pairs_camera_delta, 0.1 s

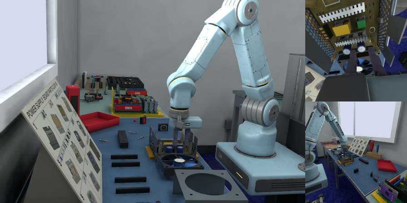R 83 138 1027, -5 98 21, 99 2 17, 27. Base. Camera 411, 6 -98 -21

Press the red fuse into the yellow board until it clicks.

position x=-7 y=-24 z=+15 rotation rx=-0.1 ry=+1.0 rz=+0.2 | base forward=+0 left=+0 turn_left=+0.0
